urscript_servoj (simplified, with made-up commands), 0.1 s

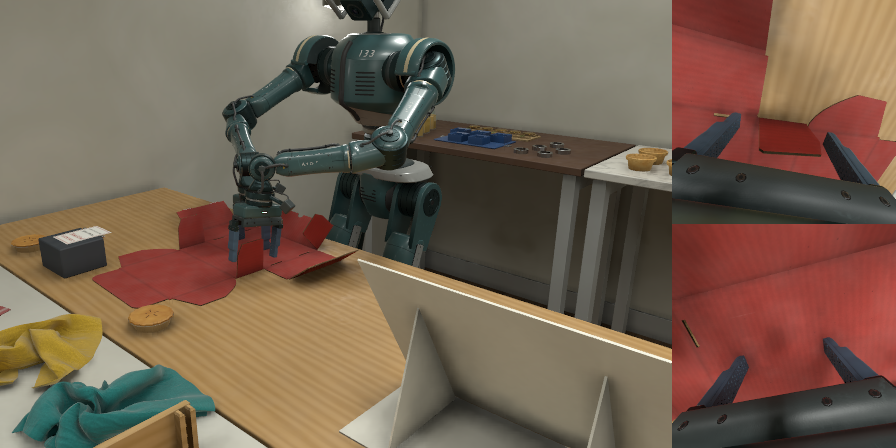R joints 63 10 -90 70 66 -76 63, 476 -16 15, 1 0 -100, 0 100 0, 100. L joints 58 19 -67 62 51 -78 -51, 590 143 50, 18 1 -98, 98 0 18, 110. Torso joints 464. Base. Camera 1384 1257 586, -65 -68 -32, -72 69 -1
right: servoj([1.1016, 0.1802, -1.5759, 1.2222, 1.1489, -1.3324, 1.0917])
right: rq_move(24)
left: servoj([1.0153, 0.3297, -1.1664, 1.0803, 0.8961, -1.3546, -0.8845])
left: rq_move(0)
set_torso([0.464])
set_base([0.000, 0.000, 0.0000])

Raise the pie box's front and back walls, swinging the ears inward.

right: servoj([1.0816, 0.1608, -1.6004, 1.1783, 1.1357, -1.3277, 1.0845])
right: rq_move(23)
left: servoj([1.0023, 0.3434, -1.1685, 1.1151, 0.8913, -1.3592, -0.8699])
set_torso([0.462])
set_base([0.000, 0.000, -0.0001])
